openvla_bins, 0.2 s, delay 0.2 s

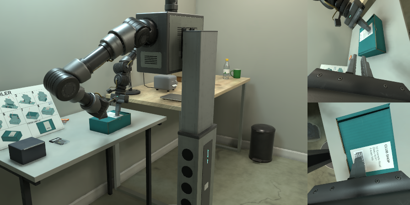R -224 70 1683, -14 99 3, -85 -13 51, 0. L -288 41 1482, -18 14 97, 29 95 -8, 14. Base. Camera 568, 0 -97 -25

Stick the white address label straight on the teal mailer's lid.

136 107 134 128 128 128 90 128 128 128 128 128 128 140 128 128 128
